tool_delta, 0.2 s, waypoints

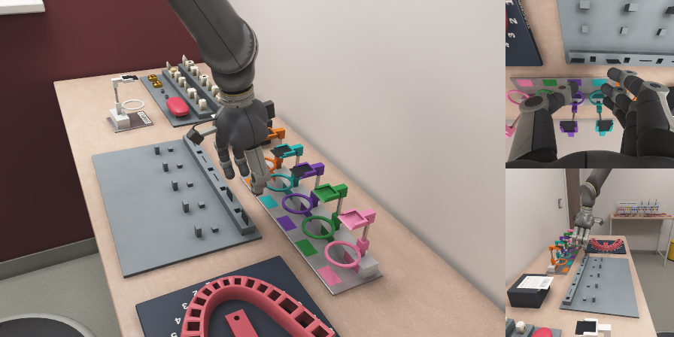R 16 484 694, 16 98 10, -41 -3 91, 41, tips 0 -33 176, 30 39 178, 0 31 178, -30 39 178. Base. Camera 1463, 2 56 83, 100 -4 0

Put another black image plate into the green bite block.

R504509505499520500499t500500500i500500500m500500499r500500500 B500500500
